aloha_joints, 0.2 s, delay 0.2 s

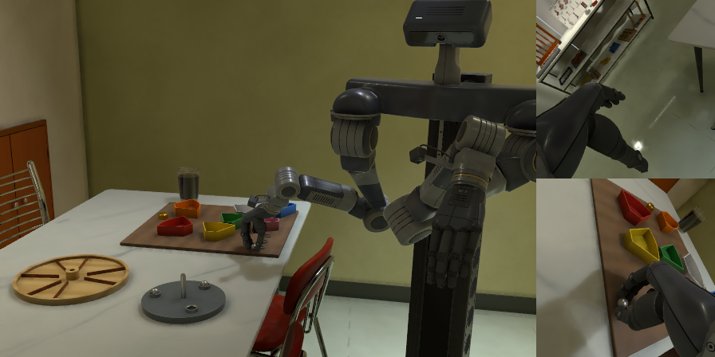R joints -3 -32 58 129 -4 -89 58, 119 -492 27, 0 0 -100, -23 -97 0, 13, tips 15 33 124, 24 60 125, 6 61 125, -10 40 66, -21 39 59. L joints -48 65 48 110 -48 -105 -30, 494 144 243, 0 0 -100, -100 -1 0, 96, tips 15 12 123, 21 -106 124, 4 -106 125, -12 -107 122, -28 -104 102. Torso joints 583. Base. Camera 1435 371 627, -82 -51 -25, -53 85 1
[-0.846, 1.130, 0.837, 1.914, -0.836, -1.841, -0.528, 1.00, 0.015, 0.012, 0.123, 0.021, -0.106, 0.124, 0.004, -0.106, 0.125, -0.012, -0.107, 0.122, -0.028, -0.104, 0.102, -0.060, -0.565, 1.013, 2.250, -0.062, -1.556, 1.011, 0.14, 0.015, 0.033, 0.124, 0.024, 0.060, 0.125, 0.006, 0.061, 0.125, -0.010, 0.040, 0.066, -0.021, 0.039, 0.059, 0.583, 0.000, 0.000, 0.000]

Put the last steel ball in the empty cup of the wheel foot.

[-0.846, 1.130, 0.837, 1.914, -0.836, -1.841, -0.528, 1.00, 0.015, 0.012, 0.123, 0.021, -0.106, 0.124, 0.004, -0.106, 0.125, -0.012, -0.107, 0.122, -0.028, -0.104, 0.102, -0.076, -0.551, 1.050, 2.267, -0.054, -1.586, 0.986, 0.00, 0.016, 0.044, 0.121, 0.023, 0.054, 0.124, 0.006, 0.057, 0.123, -0.010, 0.040, 0.061, -0.020, 0.040, 0.055, 0.583, 0.000, 0.000, 0.000]
